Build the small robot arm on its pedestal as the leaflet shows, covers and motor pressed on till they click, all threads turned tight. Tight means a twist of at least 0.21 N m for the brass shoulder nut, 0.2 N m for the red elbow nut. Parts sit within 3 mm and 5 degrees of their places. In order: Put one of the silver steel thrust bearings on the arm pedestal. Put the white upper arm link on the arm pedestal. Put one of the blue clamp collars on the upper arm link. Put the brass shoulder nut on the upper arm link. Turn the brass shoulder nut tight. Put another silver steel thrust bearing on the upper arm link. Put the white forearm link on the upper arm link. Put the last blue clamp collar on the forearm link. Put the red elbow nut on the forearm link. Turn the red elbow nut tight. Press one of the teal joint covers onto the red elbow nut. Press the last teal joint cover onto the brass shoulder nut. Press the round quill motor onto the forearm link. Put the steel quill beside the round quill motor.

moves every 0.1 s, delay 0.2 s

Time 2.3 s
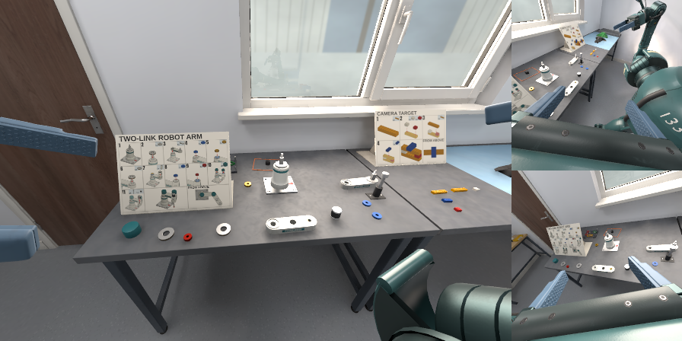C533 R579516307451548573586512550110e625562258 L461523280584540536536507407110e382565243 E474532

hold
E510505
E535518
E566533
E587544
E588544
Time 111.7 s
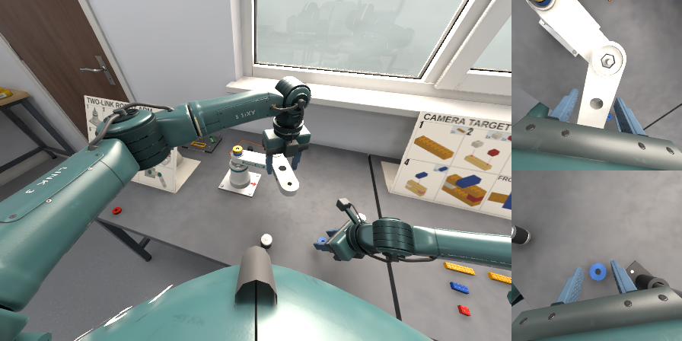C546 R551634309472588537579500561050e629555258 L518594342501600501597499523066e450544310 E500545

L500489500
L500495500
hold
L500500500
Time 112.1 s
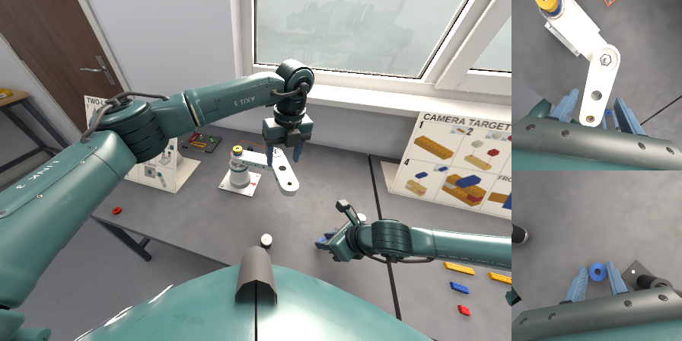C546 R551636309472588537579500561031e629556259 L518587342501600501597499523066e451540310 E500545

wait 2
R500494500 L497492500500497500478
R499487501 L492486499500493500500
R498475504 L477492498500490500500
R495465508 L462504498500487500500
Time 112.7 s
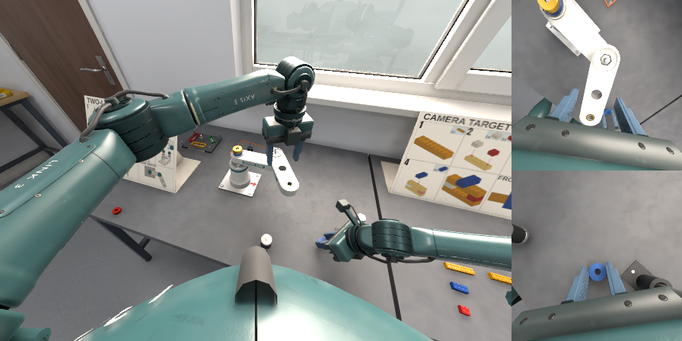C546 R551634309472588537579500561030e629555258 L517584342501600501597499526061e449538311 E500545

R490457514500501500500e498486510 L451512498500486500500
R485455519 L449516497500486500500
R483454521500501500500 L448518497499486500500
R483454523 L448519497499486500500
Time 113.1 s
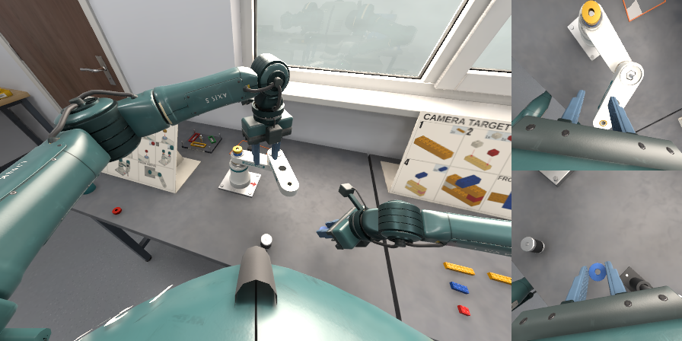C546 R549621312472588538580500561030e629551259 L503585341500600501591499541044e436541311 E500545

R483454524500501500500 L447518497499486500500
R483454524e486483528 L447518497499486500500
R483454523500501499500 L448518497500486500500
R483454523 L448518497500486501500
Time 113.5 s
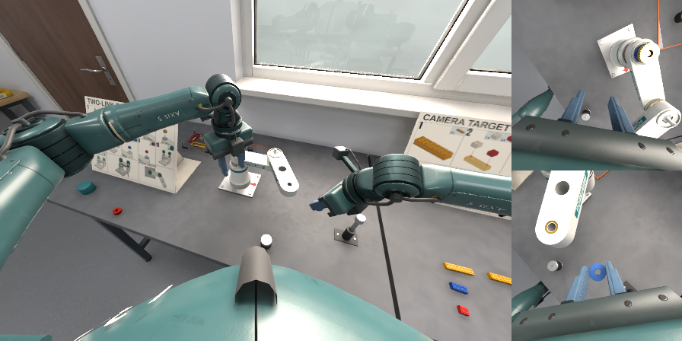C546 R540598323472588538580500559030e624544273 L478595340501600501578499562044e409547303 E500545

R483454524500501500500 L448518497499485500500
R483454524501502500500 L448518497499486500500
R483454524 L448519497500486500500
R483454524 L448518497500486500500
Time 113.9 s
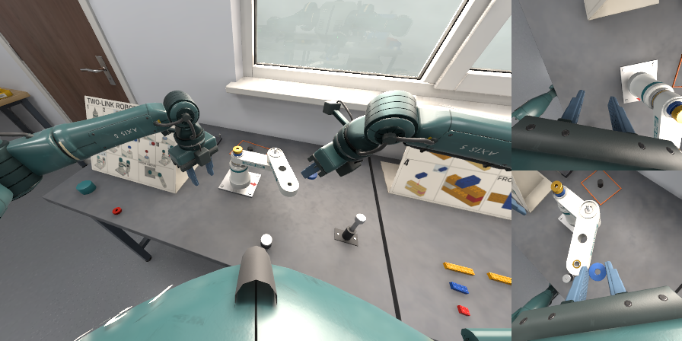C546 R533580332473589537581500559030e618539282 L458601338501600501565499576044e397550295 E500545

R482454525500501500500 L448518497500485500500
R481458526500502500500 L447518497500485501500
R480477527501502500500e473484518 L447518497500486500500
R480500527501502500500 L448518497500486500500
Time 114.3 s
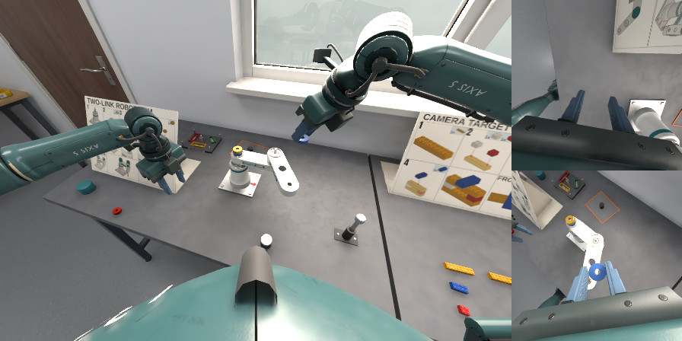C546 R526559342473589538582500557030e608530292 L435609337500600501547499588044e384552282 E500545

R487527519501502500500 L448518497500486500500
R494546508 L448518497500486500500
R499551501500501501500 L448518497499486500500
R501546500 L449518497499486500500
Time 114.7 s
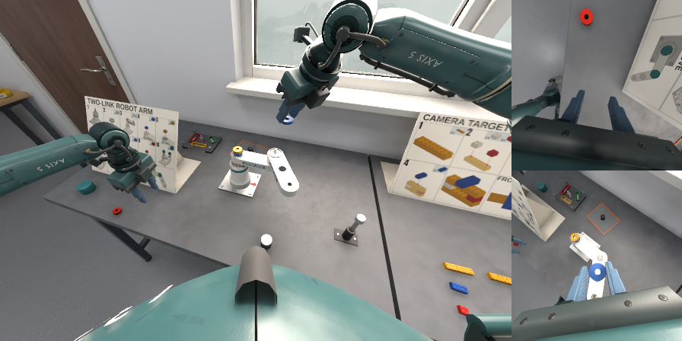C546 R518558352475589539584500555030e598528299 L412618335500600501527499596044e376552270 E500545

R500536500500501500500 L451517497500486500500
R500524499 L455515497501488501500
R500511499 L466511498500491501500
R501504500 L478507499500494500500
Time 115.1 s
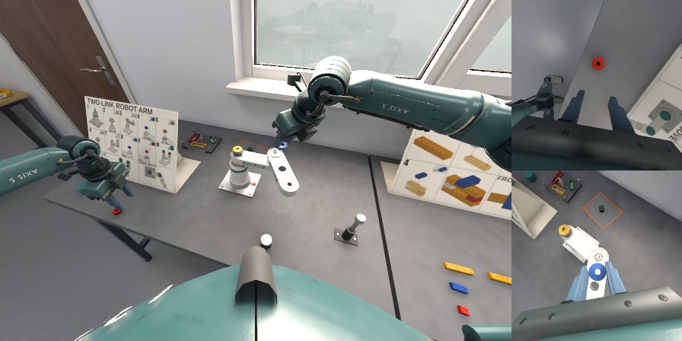C546 R517578353475588539584500554030e599537298 L390625334501600500506500600044e372552263 E500545

L490504499500497500500
hold
L500500500
hold
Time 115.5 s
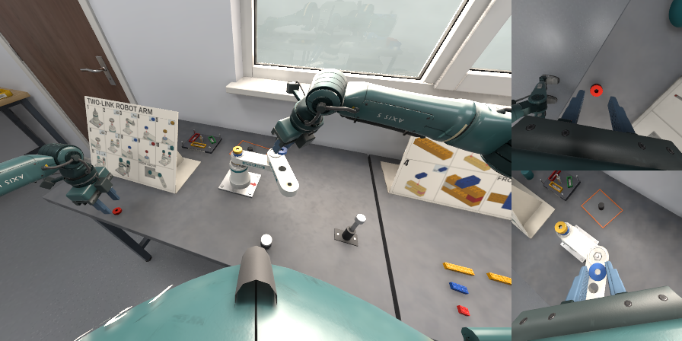C546 R518581353475588540585500553030e600539298 L379629333500600500496500600044e372552262 E500545

hold
R497500505
R495501510
R493502513
R494503514
